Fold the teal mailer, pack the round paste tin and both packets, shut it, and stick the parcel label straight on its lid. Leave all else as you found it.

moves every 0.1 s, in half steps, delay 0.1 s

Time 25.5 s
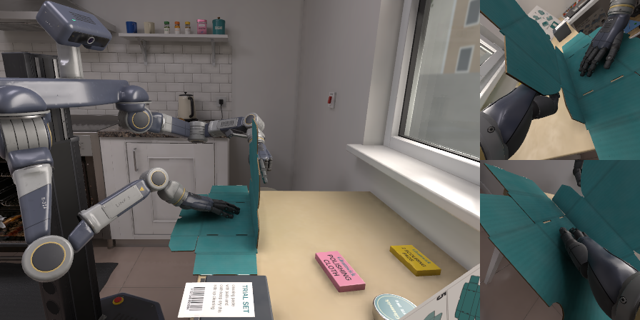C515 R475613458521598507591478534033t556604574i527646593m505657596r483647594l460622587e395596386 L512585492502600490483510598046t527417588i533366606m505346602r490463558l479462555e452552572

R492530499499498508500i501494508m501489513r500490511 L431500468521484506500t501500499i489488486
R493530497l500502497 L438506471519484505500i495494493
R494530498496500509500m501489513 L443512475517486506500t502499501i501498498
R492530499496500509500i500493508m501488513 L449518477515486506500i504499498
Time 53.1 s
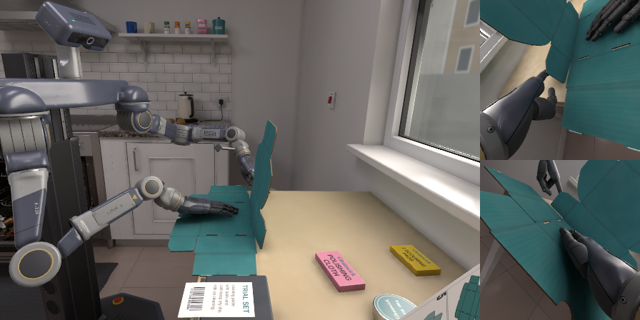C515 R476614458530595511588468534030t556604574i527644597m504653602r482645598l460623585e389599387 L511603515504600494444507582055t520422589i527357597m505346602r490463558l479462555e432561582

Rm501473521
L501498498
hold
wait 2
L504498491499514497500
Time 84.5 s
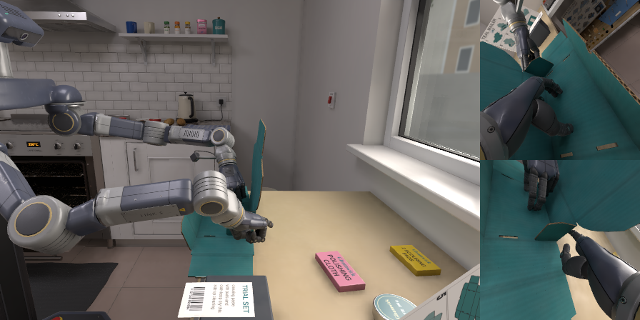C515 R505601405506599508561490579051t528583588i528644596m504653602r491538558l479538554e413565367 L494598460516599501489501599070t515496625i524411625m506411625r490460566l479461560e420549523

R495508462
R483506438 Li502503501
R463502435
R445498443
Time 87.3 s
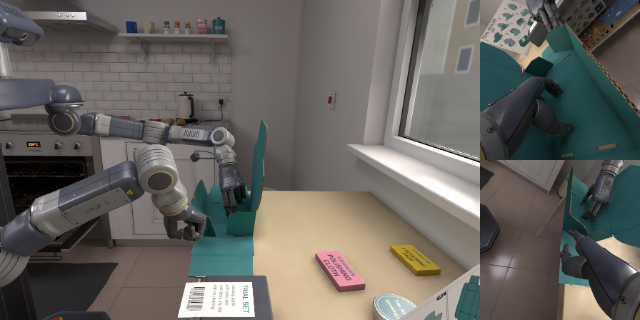C515 R468592391495599486529515595052t528583587i527643597m502656599r491538558l479538554e399568350 L495598460516599501489501599070t515496625i524411625m506411625r490460566l479461560e420549523

R530490524496478500500m503500500
R530492528494478500500m506500500
R528494538494472500500m506498502 Li502502501
R526496544492468499500m505498502
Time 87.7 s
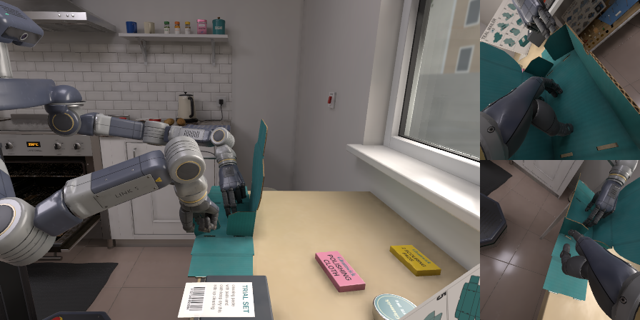C515 R475591396497598482511518598051t528583587i527643597m506656599r491538558l479538554e408561356 L494598460516599501489501599070t515496625i524411625m506411625r490460566l479461560e420549523

R516500542494474500500m502498502
R506504536496480499500m497498502
R500506530496484499500m495499501
R497506525496486499500i500502498
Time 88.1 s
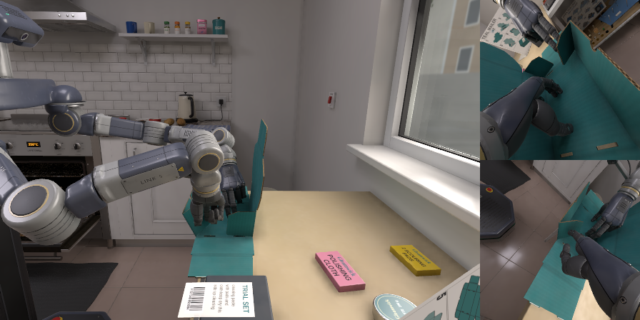C515 R479591404502598478493522597049t528583587i527643598m507652603r491538558l479538554e415556364 L494598460516599501489501599070t515496625i524410625m506411625r490460566l479461560e420549523

R496504518498490499500i501502497m499501499 Li501502501
R496502511498494499500i501502497m500501499
hold
Ri502501499
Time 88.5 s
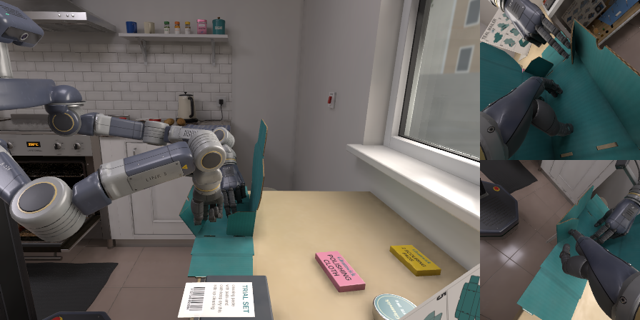C515 R478592407504597476487524596050t528583588i526644596m504653602r491538558l479538554e416556366 L494598460516599501489501599070t515496625i524411626m506411625r490460566l479461560e420549523

Ri502499502
Ri502497504
Ri501497505 Li502502500
Ri500497504
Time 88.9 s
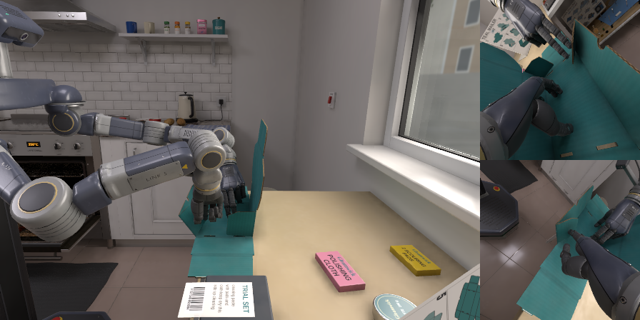C515 R478592407504597476487524596050t528583587i528643597m504653602r491538558l479538554e416556367 L494598460516599501489501599070t515496625i524411626m506411625r490460566l479461560e420549523

hold
R500498496500502500500i500505494
R502496477502512501500i499505494
R500492461504522501500i499505494
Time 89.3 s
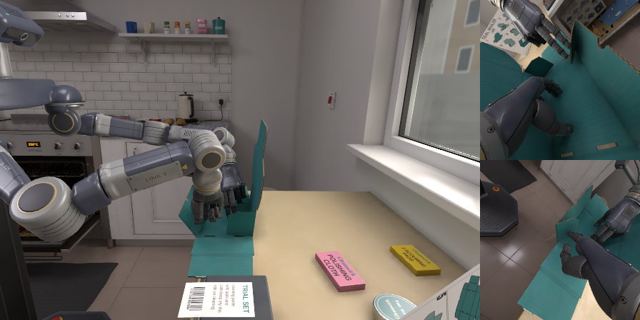C515 R478591407503597477488524597050t528583587i527644597m504653602r491538558l479538554e416556366 L494598460516599501489501599070t515496625i524411625m506411625r490460566l479461560e420549523

R490494452506530500500i500504494e473510458
R480498450507532498500i501504494
R473502458507528498500i501503496
R469506469506526500500i501500500
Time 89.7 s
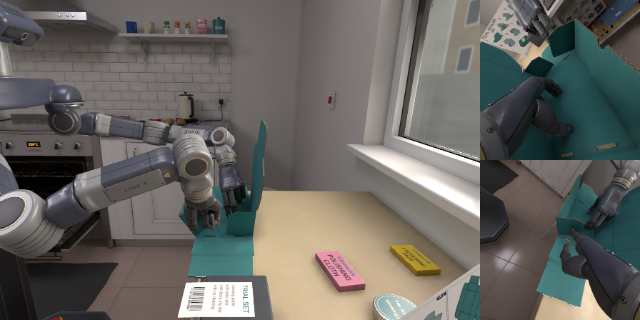C515 R476591396499598481510519598052t528583587i526648592m504653602r491538558l479538554e410559358 L494598460516599501489501599070t515496625i524411625m506411625r490460566l479461560e420549523

R467508473506524500500i501498503
R472506477504522500500i500497505
R483502487
R494500498502504501500i500498502
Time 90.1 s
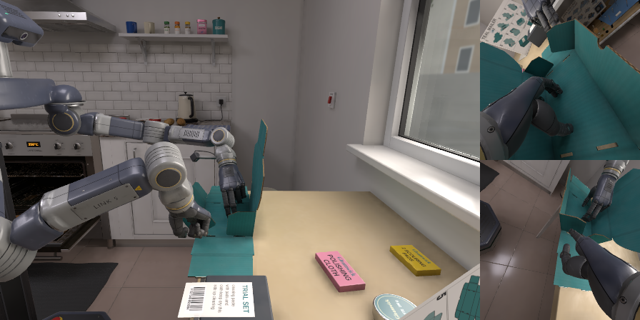C515 R469592391496599486527515595051t528583588i527645595m504653602r491538558l479538554e401567351 L494598460516599501489501599070t515496625i524411625m506411625r490460566l479461560e420549523

Ri500498502
hold
R497496490 Lt500506500i502495500m500494500
R489488460 Lt500514499i502485499m500485500
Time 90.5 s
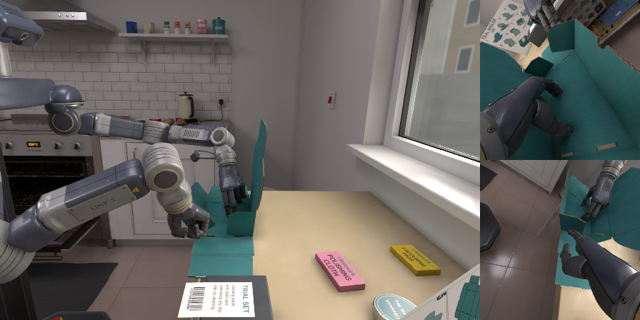C515 R469592391496599486527514595050t528583587i527643597m504653602r491538558l479538554e400567351 L494598460516599501489501599071t515496625i524411625m506411625r490460566l479461560e420549523

R483470442 L495510502t500513499i502484499
R489438462e501464479 L494492498i501484498
R500412494500496500500e524446492 L496468499504498501500i500493498
R512410526504490500500e541442511 L497448501500492500500i499500500e503468510
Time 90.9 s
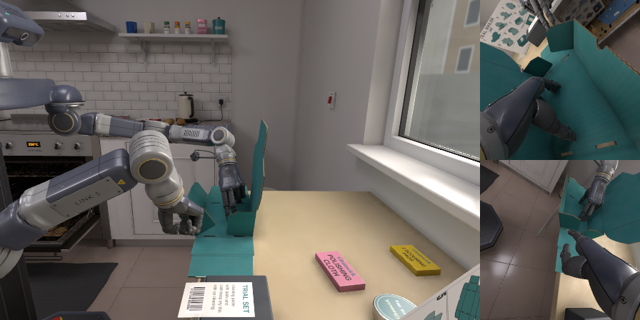C515 R467582382496599487527514595050t528583587i527643597m504653602r491538558l479538554e399563347 L494597460515599503489499599096t515510624i525393624m506396625r490460566l479461560e420548523

R524430550507484498500 L496446505496484499500i499503501
R540464570509482499500 L497446503494474500500
R548494582509482499500 L497450503491466501500
R551506587509482499500 L497450501489464500500
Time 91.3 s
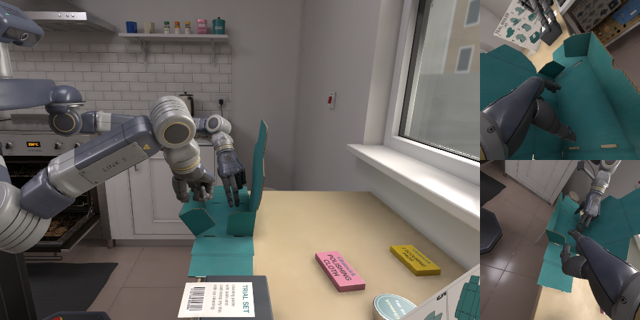C515 R476571396498600493514507599050t528583587i527643597m504653602r491538558l479538554e411552356 L494584460515599501471503596096t515510624i524398625m506396625r490460566l479461560e419542529

R551508587510482497500 L493452502490464498500
R551508587510482497500 L484452503490464498500e484470537
R542506576508484496500 L473458503489464500500
R522502543505492498500 L463472503489464500500
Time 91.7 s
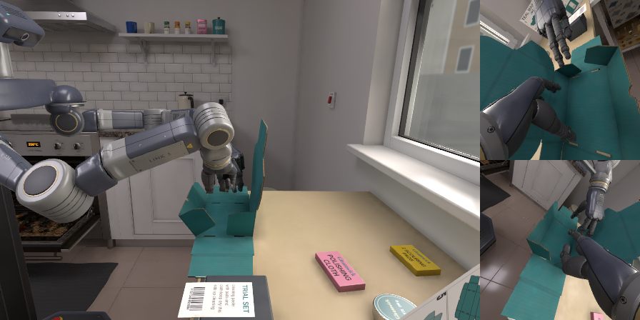C515 R486573413499600499502501600050t528583587i527643597m504653602r491538558l479538554e419548368 L492576461516599498449509585096t515510624i524398626m506396625r490460566l479461560e416537536

L454486504487464500500
L448494502487462500500
L446500501489462500500
L448504502489464500500e480476525
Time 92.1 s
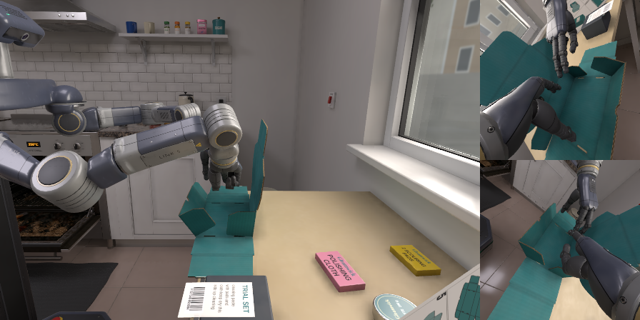C515 R488573416500600500500500600050t528583588i527643597m504653602r491538558l479538554e422545373 L482573461517598495428516567096t515510624i524398626m506396625r490460566l479461560e411532545

R497500501 L450506503489464500500e485482518
L449508504490466503500e489492513
L450510503493472502500e492500510
L458520504496484500500e492510510
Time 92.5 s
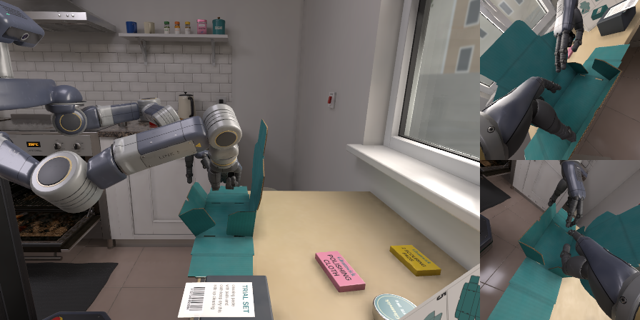C515 R488573416500600500500500600050t528583587i527643597m504653602r491538558l479538554e422546373 L472574462519598492413520545096t515510624i524398626m506396625r490460566l479461560e407528550

L468532501
L480542501
L493546502
L500550500
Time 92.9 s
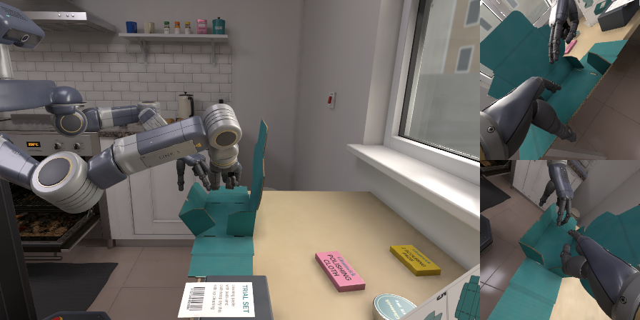C515 R488573416500600500500500600050t528583587i527643597m504653602r491538558l479538554e422546373 L466582463519598491411521541096t515510624i524398626m506396625r490460566l479461560e405532552

L504548500e505528493
L506548500e505524491
L508550501
L517554500
